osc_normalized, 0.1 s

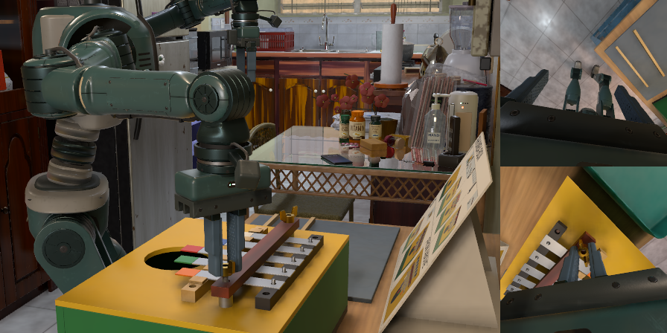R 174 -753 196, 0 0 -100, -93 -36 0, 17. L 395 133 349, 0 0 -100, 0 -100 0, 110. Base. Camera 36 -1523 498, 21 95 -22, 98 -22 -1

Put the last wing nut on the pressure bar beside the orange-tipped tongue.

[0.000, 0.000, -0.016, 0.000, 0.000, 0.000, 0.84, 0.000, 0.000, 0.000, 0.000, 0.000, 0.000, -1.00, 0.000, 0.000, 0.000]
